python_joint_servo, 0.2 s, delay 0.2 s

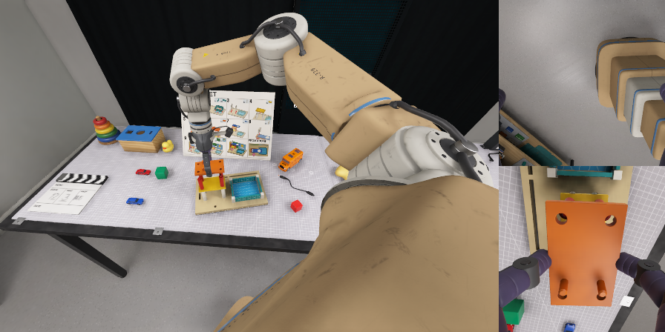R joints 107 31 -120 77 -72 18 -5, 465 -322 925, 0 0 -100, -76 65 0, 51, tips 0 -33 145, 0 35 146. L joints 145 31 -135 86 -84 45 -142, 404 356 1135, 0 0 -100, 0 -100 0, 126, tips 0 75 146, 0 -74 147. Torso joints 504. Base. Head -50 45. Camera 74 -63 1376, 45 -54 -71, -77 -64 0
right.servo_j([1.873, 0.540, -2.086, 1.339, -1.264, 0.320, -0.080])
right.gripper.move(0.051)
right.move_thumb(0.000, -0.033, 0.145)
right.move_index(0.000, 0.035, 0.146)
left.servo_j([2.535, 0.540, -2.361, 1.493, -1.470, 0.778, -2.473])
left.gripper.move(0.126)
left.move_thumb(0.000, 0.075, 0.146)
left.move_index(0.000, -0.074, 0.147)
torso.move(0.504)
base.move(0.000, 0.000, 0.000)
head.move(-0.871, 0.784)

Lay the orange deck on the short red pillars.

right.servo_j([1.835, 0.537, -2.086, 1.333, -1.235, 0.293, -0.073])
right.gripper.move(0.036)
right.move_thumb(0.000, -0.003, 0.135)
right.move_index(0.000, -0.011, 0.126)
left.servo_j([2.535, 0.540, -2.361, 1.494, -1.470, 0.778, -2.472])
head.move(-0.868, 0.783)
